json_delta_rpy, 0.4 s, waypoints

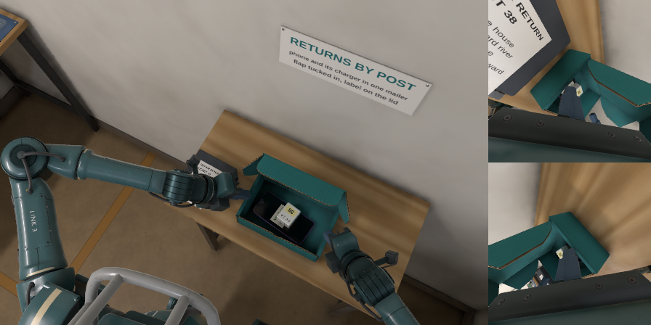R 433 -209 92, 49 46 -74, -53 -51 -68, 0. L 456 19 94, 38 -55 -74, 42 -61 67, 0. Base. Camera 166 -141 1055, 35 19 -92, 38 -93 -4

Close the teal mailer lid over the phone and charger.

{"right": {"position": {"x": 31.7, "y": -59.4, "z": 68.5}, "rotation": {"roll": -0.2, "pitch": 0.9, "yaw": 11.2}}, "left": {"position": {"x": 27.6, "y": 48.8, "z": 90.3}, "rotation": {"roll": -0.1, "pitch": 0.4, "yaw": -12.5}}, "base": {"forward": -0.1, "left": 0.0, "turn_left": 0.0}}
